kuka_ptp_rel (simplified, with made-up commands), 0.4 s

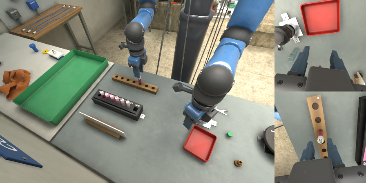R joints -19 -17 121 0 -104 -76, 313 -137 119, 0 0 -100, 100 8 0, 31. L joints -5 5 103 0 -108 72, 459 183 140, 0 0 -100, 92 -39 0, 50. Torso joints 815. Base. Camera 732 153 624, -48 -37 -79, -51 86 -9

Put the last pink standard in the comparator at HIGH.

R: PTP_REL {A1 0.05, A2 -0.16, A3 -4.59, A4 0.01, A5 4.71, A6 -0.06}
L: PTP_REL {A1 0.01, A2 0.11, A3 -0.20, A4 0.00, A5 0.04, A6 -0.01}
